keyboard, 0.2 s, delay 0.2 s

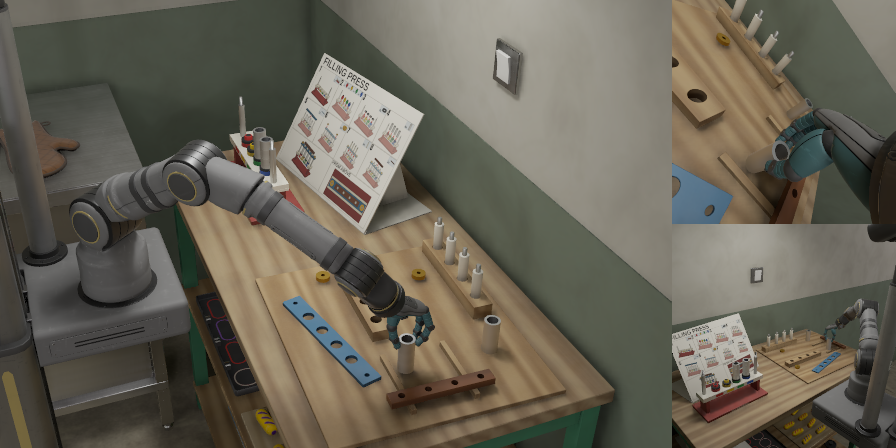R 125 1003 1187, 0 100 0, 90 0 44, 24, tips 13 20 104, 18 56 106, 3 56 105. Base. Camera 1085, 0 54 84, 100 0 0

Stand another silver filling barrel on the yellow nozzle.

> a18 r22 w38 x15 thumb 0 2 0 index -1 -1 0 middle 0 -1 0
